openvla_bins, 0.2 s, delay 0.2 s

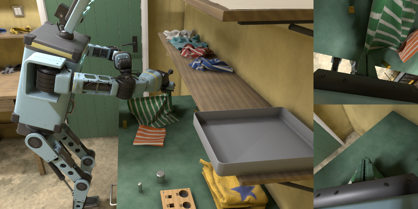R 80 -81 1643, 27 38 89, 92 18 -35, 2. L -165 -44 1566, 13 98 16, 35 11 -93, 2. Base. Camera 1600, 0 -88 -47

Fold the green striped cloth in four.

119 127 131 127 123 127 0 121 130 125 128 121 125 1 128 128 128
